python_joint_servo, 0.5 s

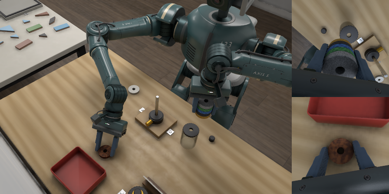R joints 98 38 -104 93 -114 55 56, 619 -150 837, 59 12 -80, 18 -98 -2, 49. L joints 123 32 -95 100 120 -97 91, 406 105 1012, 0 0 -100, 39 -92 0, 49. Torso joints 248. Base. Camera 943 215 1639, -57 -35 -74, -53 85 1
right.servo_j([1.703, 0.656, -1.816, 1.619, -1.987, 0.962, 0.971])
right.gripper.move(0.049)
left.servo_j([2.147, 0.555, -1.659, 1.738, 2.089, -1.698, 1.593])
left.gripper.move(0.049)
torso.move(0.248)
base.move(0.000, 0.000, 0.000)

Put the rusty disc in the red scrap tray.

right.servo_j([1.769, 0.571, -1.756, 1.364, -1.779, 1.002, 0.723])
right.gripper.move(0.043)
left.servo_j([2.148, 0.554, -1.658, 1.735, 2.090, -1.701, 1.591])
left.gripper.move(0.043)
